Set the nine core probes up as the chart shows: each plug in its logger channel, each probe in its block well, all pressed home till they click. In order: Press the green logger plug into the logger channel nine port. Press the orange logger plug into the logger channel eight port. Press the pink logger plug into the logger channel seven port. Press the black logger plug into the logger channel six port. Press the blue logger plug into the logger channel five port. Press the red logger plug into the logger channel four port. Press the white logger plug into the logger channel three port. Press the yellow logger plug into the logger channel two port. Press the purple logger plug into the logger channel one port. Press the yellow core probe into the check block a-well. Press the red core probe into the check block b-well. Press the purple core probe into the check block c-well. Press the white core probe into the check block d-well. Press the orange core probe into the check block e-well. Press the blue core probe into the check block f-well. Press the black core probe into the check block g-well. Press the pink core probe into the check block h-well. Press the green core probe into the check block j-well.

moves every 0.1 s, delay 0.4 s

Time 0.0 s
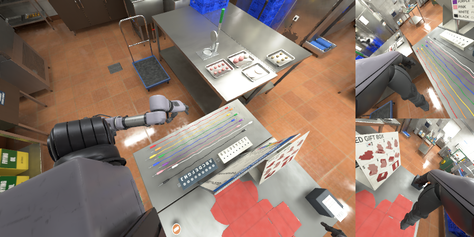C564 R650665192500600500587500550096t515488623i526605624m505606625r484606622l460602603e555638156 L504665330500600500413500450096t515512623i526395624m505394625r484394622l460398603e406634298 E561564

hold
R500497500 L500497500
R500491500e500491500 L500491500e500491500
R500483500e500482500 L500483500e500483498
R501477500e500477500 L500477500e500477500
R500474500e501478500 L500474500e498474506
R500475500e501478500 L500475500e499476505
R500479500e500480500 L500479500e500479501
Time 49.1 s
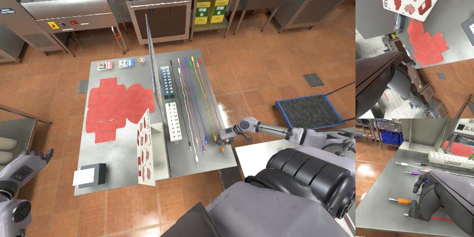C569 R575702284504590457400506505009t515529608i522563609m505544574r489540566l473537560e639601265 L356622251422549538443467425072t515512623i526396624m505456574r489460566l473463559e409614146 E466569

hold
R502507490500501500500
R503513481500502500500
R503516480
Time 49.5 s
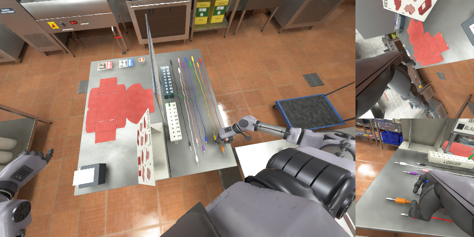C569 R575702285504590457400506504009t515529608i522563609m505544574r489540566l473537560e638603264 L356622251422549538443467425072t515512623i526396624m505456574r489460566l473463559e409614146 E466569

R502514487
R501512494
R500509497
R500506499
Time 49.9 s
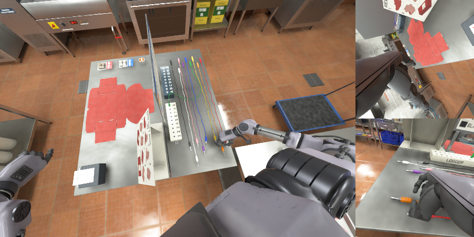C569 R576706280503590457400506506009t515529608i522563609m505544574r489540566l473537560e638605260 L356622251422549538443467425072t515512623i526396624m505456574r489460566l473463559e409614146 E466569

R500503501
hold
R501501500
Rt500501501
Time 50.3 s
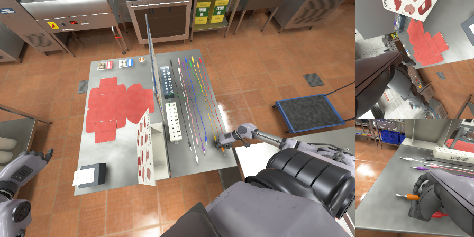C569 R576711277503590457400506506009t515529608i522563609m505544574r489540566l473537560e636610254 L356622251422549538443467425072t515512623i526396624m505456574r489460566l473463559e409614146 E466569

hold
Rt500501501i500498500
Rt500504500i500495500
hold
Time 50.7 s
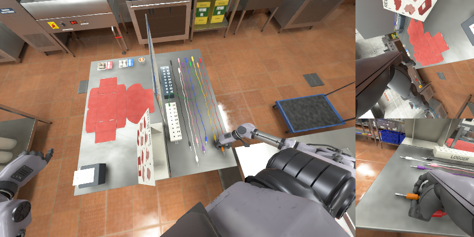C569 R576711277503590457400506506009t515529608i522563609m505544574r489540566l473537560e635611253 L356622251422549538443467425072t515512623i526396624m505456574r489460566l473463559e409614146 E466569

Ri500495500
Rt500498501i500499500
Rt501506497i500492495m500500499r500500499l500501499
Rt502515492i499485489m500500497r500500497l500500497
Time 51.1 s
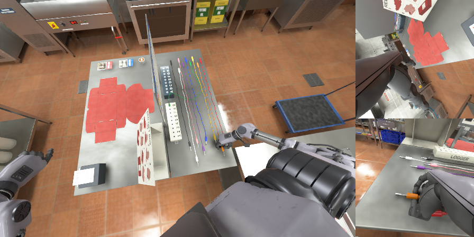C569 R577711277503590458400506506005t516532608i522560610m505544574r489540566l473537560e636611253 L356622251422549538443467425072t515512623i526396624m505456574r489460566l473463559e409614146 E466569

Rt503522487i498480485
R499499500t503517491i499486491m500500497r500500497l500500497
R499497501t503513495i499488495m500500497r500500497l500500498
R499495502t503509497i499492497m500500497l500500498
